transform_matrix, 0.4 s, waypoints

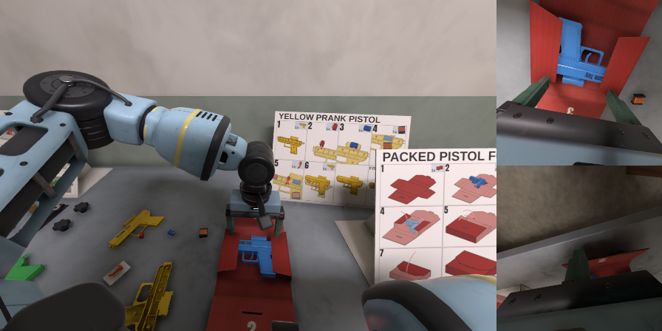R 309 42 835, 29 15 -94, -44 90 0, 0. L 494 180 838, 1 1 -100, -44 90 1, 107. Base. Camera 220 43 1231, 74 42 -53, 49 -87 0
right matrix: -0.850 -0.437 0.295 0.309 -0.412 0.900 0.145 0.042 -0.329 0.002 -0.944 0.835; gripper: 0.000
left matrix: -0.899 -0.439 0.007 0.494 -0.439 0.899 0.013 0.180 -0.012 0.008 -1.000 0.838; gripper: 0.107
base: 0.000 0.000 0.000

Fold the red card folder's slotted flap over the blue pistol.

right matrix: -0.823 -0.436 0.363 0.339 -0.399 0.900 0.177 0.056 -0.404 0.001 -0.915 0.863
left matrix: -0.900 -0.436 -0.001 0.494 -0.436 0.900 0.009 0.180 -0.003 0.009 -1.000 0.830
